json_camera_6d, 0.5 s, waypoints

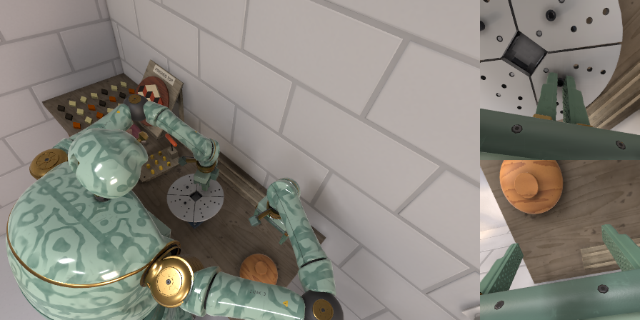R 96 226 884, -11 65 75, -72 -57 40, 99. L -133 101 1048, -10 65 75, 33 -69 64, 9. Base. Camera 992, 10 -65 -75
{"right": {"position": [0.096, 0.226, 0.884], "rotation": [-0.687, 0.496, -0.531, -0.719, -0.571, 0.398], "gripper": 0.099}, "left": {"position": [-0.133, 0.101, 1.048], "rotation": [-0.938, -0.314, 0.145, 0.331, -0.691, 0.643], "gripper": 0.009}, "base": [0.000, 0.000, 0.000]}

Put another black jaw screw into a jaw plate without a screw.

{"right": {"position": [0.096, 0.226, 0.884], "rotation": [-0.687, 0.496, -0.531, -0.719, -0.570, 0.398], "gripper": 0.099}, "left": {"position": [-0.132, 0.103, 1.048], "rotation": [-0.156, -0.756, 0.635, 0.982, -0.047, 0.184], "gripper": 0.000}, "base": [0.000, 0.000, 0.000]}
